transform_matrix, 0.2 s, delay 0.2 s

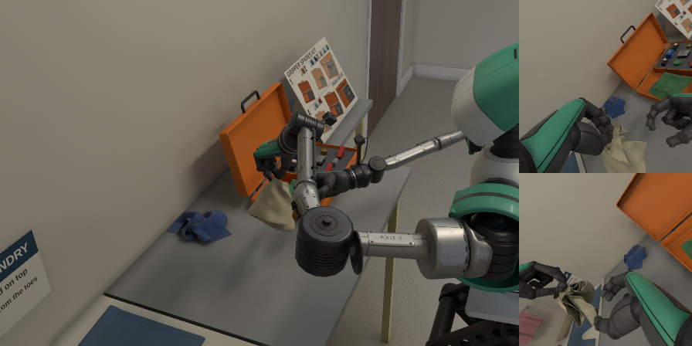R 507 -76 998, 16 99 1, 97 -16 -19, 34, tips 15 22 124, 24 71 125, 6 71 125, -10 40 66, -21 39 59. L 555 -2 1085, 8 -3 -100, -92 38 -9, 0, tips 16 -44 122, 23 -53 124, 6 -56 124, -10 -43 56, -22 -42 51. Base. Camera 23 1115 1838, 39 -76 -51, -90 -42 -6
right matrix: 0.190 0.968 0.162 0.507 -0.044 -0.157 0.987 -0.076 0.981 -0.195 0.013 0.998; gripper: 0.034; thumb: 0.015 0.022 0.124; index: 0.024 0.071 0.125; middle: 0.006 0.071 0.125; ring: -0.010 0.040 0.066; little: -0.021 0.039 0.059
left matrix: -0.387 -0.919 0.082 0.555 -0.922 0.385 -0.035 -0.002 0.001 -0.089 -0.996 1.085; gripper: 0.000; thumb: 0.016 -0.044 0.122; index: 0.023 -0.053 0.124; middle: 0.006 -0.056 0.124; ring: -0.010 -0.043 0.056; little: -0.022 -0.042 0.051
base: 0.000 0.000 0.000

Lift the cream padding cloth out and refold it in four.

right matrix: 0.218 0.948 0.231 0.517 -0.190 -0.191 0.963 -0.063 0.957 -0.254 0.138 1.002; middle: 0.006 0.071 0.126
left matrix: -0.345 -0.935 0.083 0.556 -0.939 0.343 -0.032 0.004 0.002 -0.089 -0.996 1.085; thumb: 0.017 -0.053 0.118; index: 0.022 -0.049 0.122; middle: 0.006 -0.049 0.121; ring: -0.011 -0.043 0.056; little: -0.021 -0.042 0.051
